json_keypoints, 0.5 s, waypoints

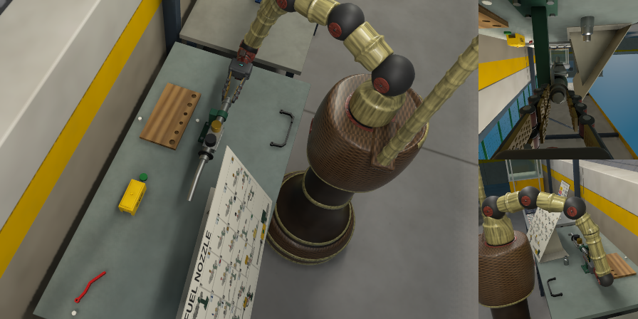R 546 -50 169, 7 100 0, -100 7 0, 28. Base. Camera 406 935 1556, 2 -46 -89, -97 -23 9
{"arm": {"points": [537.8, -169.5, 169.2, 569.9, -51.4, 169.5, 522.5, -48.1, 169.3]}, "base": [0.0, 0.0, 0.000]}

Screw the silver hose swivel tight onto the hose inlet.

{"arm": {"points": [538.6, -182.5, 187.6, 579.3, -64.4, 181.9, 508.9, -61.4, 178.2]}, "base": [0.0, 0.3, 0.001]}
